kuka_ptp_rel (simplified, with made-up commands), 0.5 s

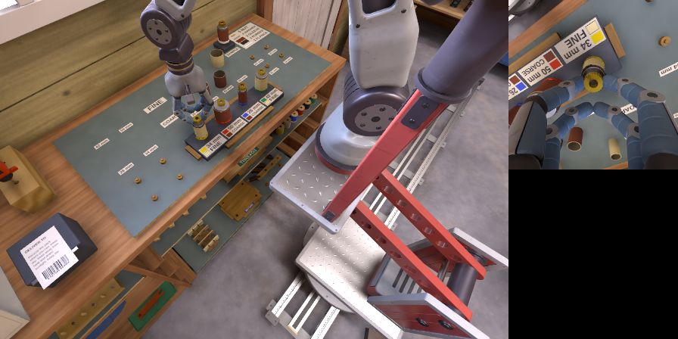R joints -28 19 124 0 37 -31, 664 203 937, -1 0 -100, 51 86 -1, 18, tips 18 -16 147, 18 18 146, -18 7 143, -18 -8 144. Torso joints 402. Base. Camera 237 460 1444, 31 -38 -87, -77 -64 1

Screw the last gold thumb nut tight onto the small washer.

PTP_REL {A1 -0.24, A2 -1.93, A3 3.20, A4 0.14, A5 -1.49, A6 59.77}
GRIP(3.0)
SET_thumb({thumb_x -0.4, thumb_y -2.4, thumb_z 0.3})
SET_index({index_x 0.0, index_y 3.2, index_z 1.2})
SET_middle({middle_x 0.0, middle_y 4.6, middle_z 1.3})
SET_ring({ring_x 0.0, ring_y -3.6, ring_z 1.0})
